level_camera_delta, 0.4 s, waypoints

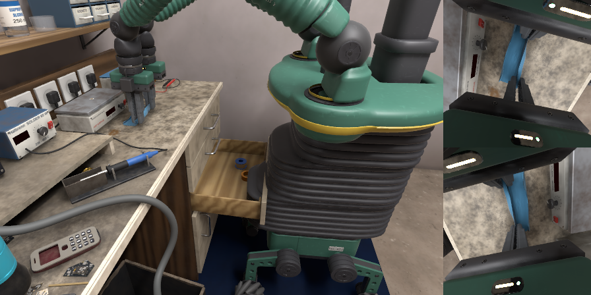R -250 347 867, -5 100 0, -99 -5 15, 3. L -264 348 758, -5 100 1, 99 5 -15, 9. Base. Camera 713, -1 52 86, 100 2 0

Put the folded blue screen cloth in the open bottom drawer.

R501421500500500500501 L501422500500500500497 B500500500
